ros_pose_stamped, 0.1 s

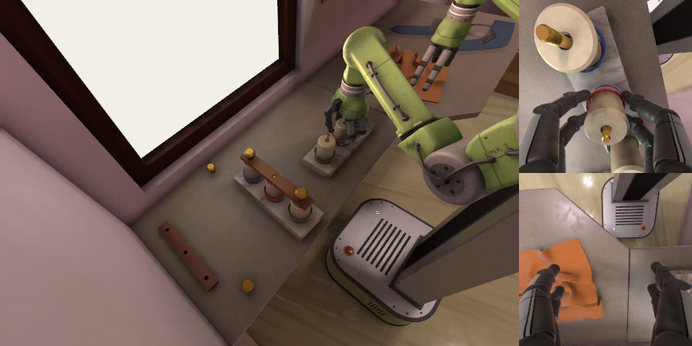R 232 -202 138, 0 0 -100, 0 100 0, 126, tips 18 -74 147, 18 74 147, -18 74 147, -18 -74 147. L 328 91 58, 0 0 -100, -93 38 0, 42, tips 19 29 146, 18 -29 146, -18 -28 146, -18 28 146. Base. Camera 111 602 603, 45 -37 -81, -72 -69 -9
right_pose: {position: {x: 0.2324, y: -0.2024, z: 0.1382}, orientation: {x: 0.000, y: -1.000, z: 0.000, w: 0.000}}
right_gripper: {position: 0.1261}
right_thumb: {thumb_x: 0.0184, thumb_y: -0.0738, thumb_z: 0.1467}
right_index: {index_x: 0.0184, index_y: 0.0737, index_z: 0.1467}
right_middle: {middle_x: -0.0184, middle_y: 0.0737, middle_z: 0.1467}
right_ring: {ring_x: -0.0184, ring_y: -0.0737, ring_z: 0.1467}
left_pose: {position: {x: 0.3282, y: 0.0908, z: 0.0577}, orientation: {x: -0.558, y: 0.830, z: -0.002, w: 0.000}}
left_gripper: {position: 0.0422}
left_thumb: {thumb_x: 0.0187, thumb_y: 0.0291, thumb_z: 0.1460}
left_index: {index_x: 0.0184, index_y: -0.0292, index_z: 0.1461}
left_middle: {middle_x: -0.0184, middle_y: -0.0278, middle_z: 0.1460}
left_ring: {ring_x: -0.0184, ring_y: 0.0282, ring_z: 0.1460}
base: {forward: 0.0000, left: 0.0000, turn_left: 0.000}

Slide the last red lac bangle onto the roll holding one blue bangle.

right_pose: {position: {x: 0.2321, y: -0.2023, z: 0.1381}, orientation: {x: 0.000, y: -1.000, z: 0.000, w: 0.000}}
left_pose: {position: {x: 0.3282, y: 0.0907, z: 0.0564}, orientation: {x: -0.558, y: 0.830, z: -0.003, w: 0.001}}
left_gripper: {position: 0.0276}
left_thumb: {thumb_x: 0.0187, thumb_y: 0.0231, thumb_z: 0.1445}
left_index: {index_x: 0.0184, index_y: -0.0207, index_z: 0.1441}
left_middle: {middle_x: -0.0184, middle_y: -0.0198, middle_z: 0.1440}
left_ring: {ring_x: -0.0184, ring_y: 0.0202, ring_z: 0.1440}
